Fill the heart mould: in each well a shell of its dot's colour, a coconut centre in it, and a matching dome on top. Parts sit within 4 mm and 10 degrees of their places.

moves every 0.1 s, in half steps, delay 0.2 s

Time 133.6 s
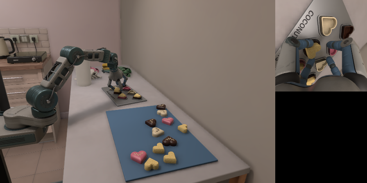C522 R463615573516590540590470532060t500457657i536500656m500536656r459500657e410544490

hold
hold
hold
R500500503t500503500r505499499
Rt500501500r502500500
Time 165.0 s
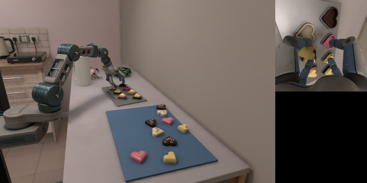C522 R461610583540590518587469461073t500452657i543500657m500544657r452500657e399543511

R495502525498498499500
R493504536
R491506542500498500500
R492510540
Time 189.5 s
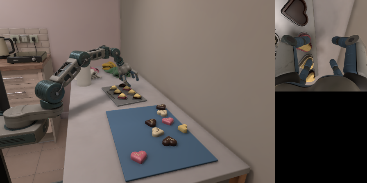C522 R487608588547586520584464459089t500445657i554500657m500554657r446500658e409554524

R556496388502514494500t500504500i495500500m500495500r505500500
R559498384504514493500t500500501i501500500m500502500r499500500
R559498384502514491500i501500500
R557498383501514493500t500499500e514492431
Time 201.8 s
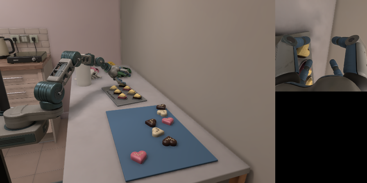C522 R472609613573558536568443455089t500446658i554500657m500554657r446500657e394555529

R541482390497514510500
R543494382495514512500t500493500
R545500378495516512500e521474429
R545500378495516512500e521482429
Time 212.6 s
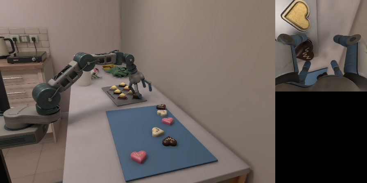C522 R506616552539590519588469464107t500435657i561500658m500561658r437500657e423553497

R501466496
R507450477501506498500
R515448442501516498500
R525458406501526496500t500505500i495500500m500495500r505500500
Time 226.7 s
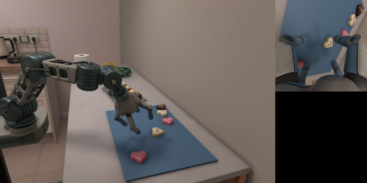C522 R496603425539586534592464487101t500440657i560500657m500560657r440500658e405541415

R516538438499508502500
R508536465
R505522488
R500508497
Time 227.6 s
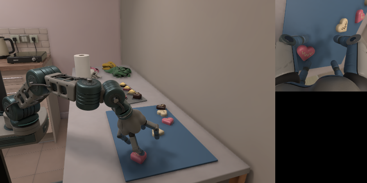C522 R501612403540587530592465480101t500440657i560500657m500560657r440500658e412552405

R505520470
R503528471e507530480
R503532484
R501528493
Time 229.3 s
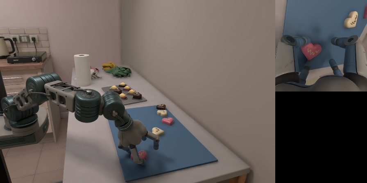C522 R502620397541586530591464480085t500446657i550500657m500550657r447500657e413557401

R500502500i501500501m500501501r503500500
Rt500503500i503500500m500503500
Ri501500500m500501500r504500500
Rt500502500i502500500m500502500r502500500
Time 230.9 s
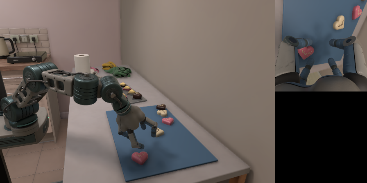C522 R500607405543586526589464472075t500452657i546500657m500546657r454500657e408546408

R500500497500502500500
R501502496
R500500503
hold
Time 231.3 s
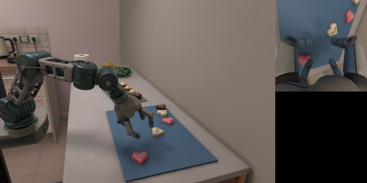C522 R498604414545586523586464465081t500450658i550500657m500550657r451500658e402540415

hold
R503500497500508500500
R505500491500518500500
R510500482500530503500
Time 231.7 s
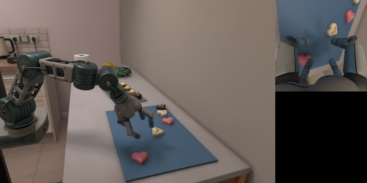C522 R498604415545586523586464465081t500450658i550500657m500550657r451500658e402540415

R512500476499540504500t500498500i503500500m500502500r497500500
R515500470499550504500t500493500i508500500m500508500r492500500
R516500466497558503500t500493500
R517502462497562503500
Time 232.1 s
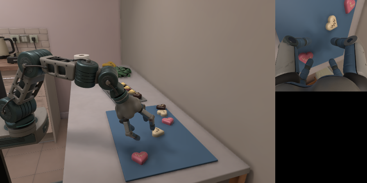C522 R500604411547587514578466448082t500449658i550500657m500550657r450500658e401538418

R515502460499564504500
R512504461499564504500
R512508461499562504500
R510518464500558503500
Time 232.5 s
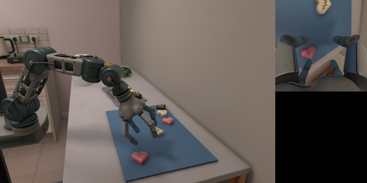C522 R503605403546589493551468420095t500443658i557500657m500557657r443500658e404537424

R507526470500552503500
R504532477499538502500
R503536487499522502500
R502528494499510502500
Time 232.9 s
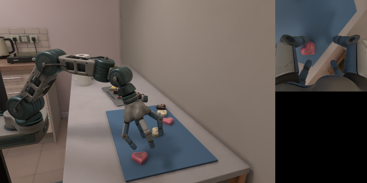C522 R505608395537590477515469406096t500443658i557500657m500557657r443500658e412540429

hold
hold
hold
hold
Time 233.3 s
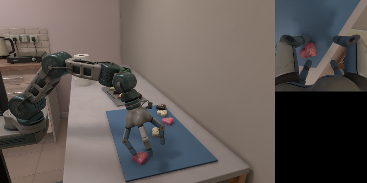C522 R506613393534590473506469405096t500443658i557500657m500557657r443500658e416543430

hold
hold
hold
R499500502
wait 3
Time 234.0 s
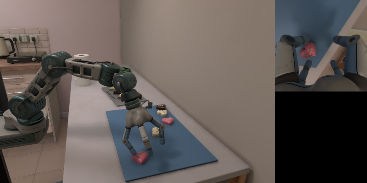C522 R506613393534590473506469405096t500443658i557500657m500557657r443500658e416542430

R502504488
R502510479501502498500
R502522476
R501532480500502500500
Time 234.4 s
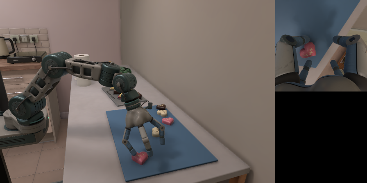C522 R506614392534590473506469405096t500443658i557500657m500557657r443500658e416543430

R501532490e505514488
R500524497
R500512500
hold
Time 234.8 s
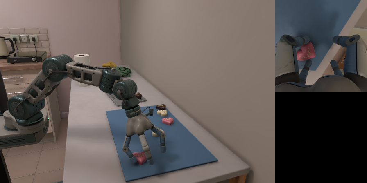C522 R506620389534590472504469405096t500443658i557500657m500557657r443500658e417545427

R500502503
Rt500501500i499500500m500499500r501500500
Rt500504500i494500500m500494500r506500500
Rt500505499i493500499m500493499r507500499
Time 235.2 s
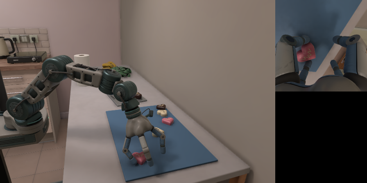C522 R506621389534590472504469405096t500443658i557500657m500557657r443500658e417546427

Rt500505499i493500499m500493499r507500499
Rt500505499i493500499m500493499r507500499
R500500500t500505500i494500500m500494500
Rt500505500r506500500
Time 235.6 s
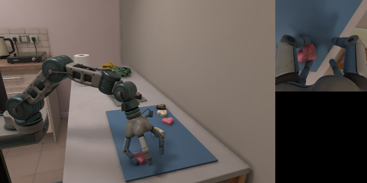C522 R506621389534590472504469405084t500447657i550500657m500551657r448500657e417546426

Rt500505500i497500500m500497500r506500500
R500502500
Rt500503500i499500500m500500501
Rt500502500i502500500m500502500r504500499
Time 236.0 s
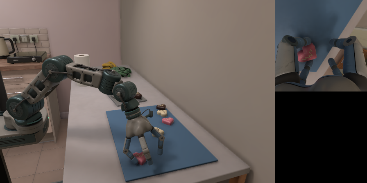C522 R506621389534590472504469405077t500449657i545500657m500546657r449500657e417546426

Rt500502500i503500500m500503500r503500499
Rt500501500i505500501m500505500r501500500
Rm500503500
Rt500503500i499500500m500498500r506500500
Rt500504499i496500499m500496499r507500499
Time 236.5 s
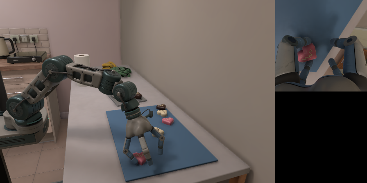C522 R506621389534590472504469405080t500449657i547500657m500548657r449500657e417546426

R500498500
R500480503m500497500
R498456506t500502500i501500501m500502501r503500500
R485436530498496499500m500502501
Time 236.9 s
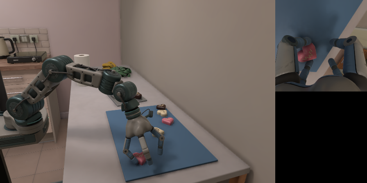C522 R506621389534590472504469405078t500449657i546500657m500546656r449500657e417546426

R468434557500490500500i502500500
R453452586500486500500
R443476604500484500500t500503500r504501499
R444494607500484500500i499500500m500499500r506501499
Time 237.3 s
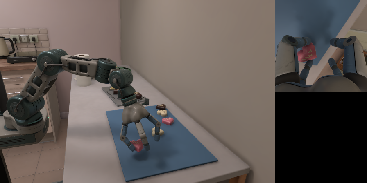C522 R502609397536590474509469405080t500448657i547500657m500547657r449500658e412540430

R448502595502484501500t500504500i497500500m500498500r507501499
R462512567500488503500r506501499
R477520543500492503500i499500500r505501499
R489516522t500503499i501500500m500501499r504501499
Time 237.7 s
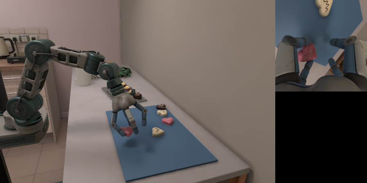C522 R491607418539589478519468407079t500449658i546500657m500546657r449500657e398531437

Rt500502500i503500501m500502500r503501500
Rt500501500i503500500m500503500r502501500
Ri503500500r502501500
Ri501500500r503501500
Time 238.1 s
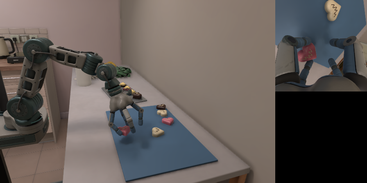C522 R488610422539590478522468408079t500449657i546500657m500546657r449500657e395529438

R500506500t500504499i497500500m500498500r507501499
R500516500m500497500r508501499e504508493
R503528500t500506499i496500499m500496499r509501498
R503534497t500505500m500498500r507501499
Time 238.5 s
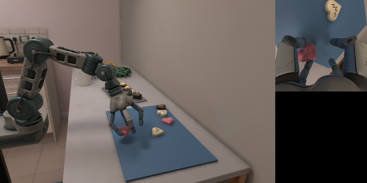C522 R488611421538590479522469408080t500449657i547500657m500547657r449500658e395530438

R503536500t500503500i501500500m500501500r505501499
R500530500502498501500r504501500
R500522500t500502500i503500501m500502501r503501500
R500516500m500502501r503501500
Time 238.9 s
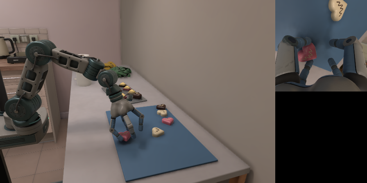C522 R489617421538590479522469408077t500449658i544500656m500545657r450500657e398531437

R500512500i502500500m500502500r503501499
Rt500502500i502500500r503501500
Rr503501500
Rt500503500i499500500r504501500
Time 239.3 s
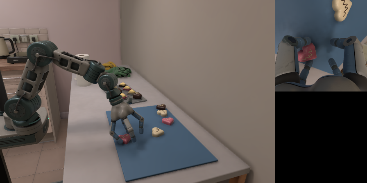C522 R489621421538590480523469408080t500449658i547500657m500548657r449500658e399532437

Rt500504499i497500500m500497500r507501499
Rt500503499r506501499
Rt500501500i500500499m500499500r502500500
Rt500498500i503500500m500503500r498500500
Rt500496500i506500500m500506500r496500500
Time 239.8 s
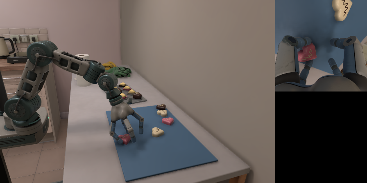C522 R489621421538590480523470407079t500449658i547500657m500547657r449500658e399532437

Rt500495500i507500500m500507500r494500500
Rt500494500i509500500m500509500r493500500
hold
Rt500496500
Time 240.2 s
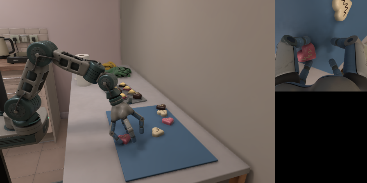C522 R489621421538590480523469408087t500445658i551500657m500551657r446500658e399532437

Rr496500500
R500500500
hold
R503500500
hold
R500500500
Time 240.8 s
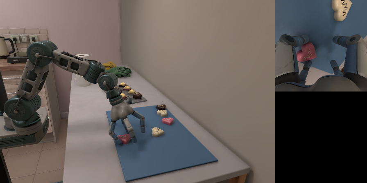C522 R489621421538590480523470407097t500441657i557500657m500557657r441500658e399532437

Rt500502500i497500500m500497500r502500500
Rt500505500i493500500m500493500r507500500
hold
Rt500501500i503500501m500503501r501500500
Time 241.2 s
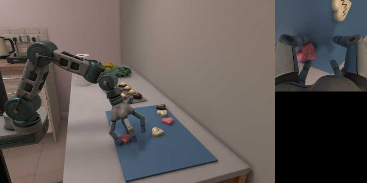C522 R489621421538590480523470407097t500441658i557500657m500557657r440500658e399532437

R500488500t500498500
R500472500m500505500r497500500
R498456499502490504500
R497444497505474512500
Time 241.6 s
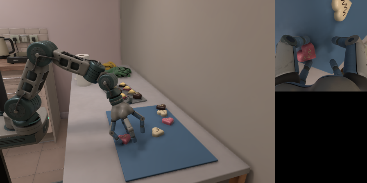C522 R489620421538590480523470408093t500444658i555500658m500555658r444500658e399532437

R493450496508456522500t500512500i488500500m500488500r512500500
R491468498509442529500
R491488498507436535500t500512500i488500500m500488500r512500500
R491500498503434537500t500502499i496500499m500497499r503500499
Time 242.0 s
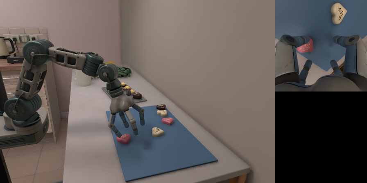C522 R488610421533594488540475412091t500445658i555500658m500555658r445500658e397531434

R493514502500436534500t500505499i492500498m500493498r507500498
R492528504497444529500t500501500i497500500m500498500r502500500
R493538502495460522500t500504500i494500499m500494500r506500500
R496540502497478513500i499500501m500498501r502500501
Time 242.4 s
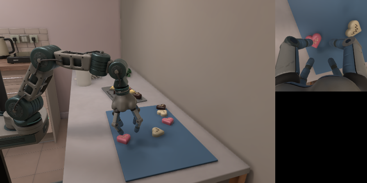C522 R486609421511599501580492440070t500455657i544500657m500544657r456500657e407537430

R499530502498490506500i496500500m500497500r503500500
R500516500t500499500i501500500m500501500r499500500
Rt500501500i501500500m500501500r499500500
hold
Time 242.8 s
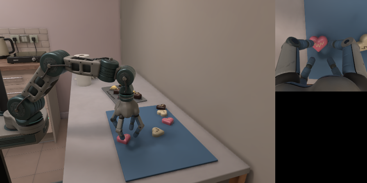C522 R484617422500600500591500458062t500459657i540500657m500540657r460500657e414541431

hold
R491502508
R481508516
R479518519500498500500
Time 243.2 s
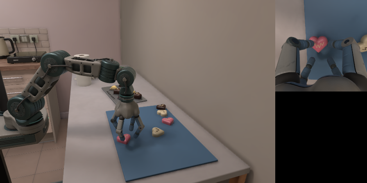C522 R485617422500600500591500458062t500460657i540500657m500541657r459500657e414541432

R481530516
R491532511
R497528503t500505500i495500500m500495500r505500500e501508493
R500518500t500509500m500490500r510500500
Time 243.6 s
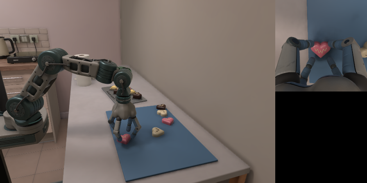C522 R481621425500600500591500459062t500460657i540500657m500541657r459500657e411539432

Rt500504500i495500500m500494500r504500500
Rt500499500i495500500m500499500
Rt500502499i497500499m500497499r504500499
R500502500t500505499i495500498m500493498r508500498
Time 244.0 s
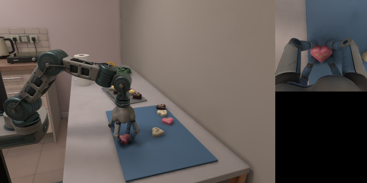C522 R480625425500600500591500459052t500465657i537500657m500536658r464500658e411541432

Ri494500498
hold
Rt500503499
R500498500
R499478502
R499454507500502500500
